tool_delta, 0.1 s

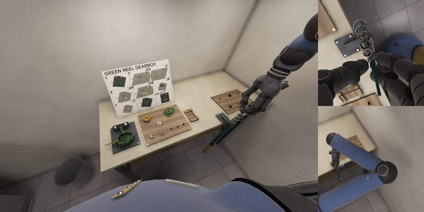R 439 418 349, -12 99 -10, -9 -11 -99, 6, tips 0 -15 177, 15 17 179, -15 9 177. Base. Camera 591, 0 75 66, 100 1 0

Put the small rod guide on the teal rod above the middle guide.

R499502494500500500507t500497500i500503500m500504500 B500500500
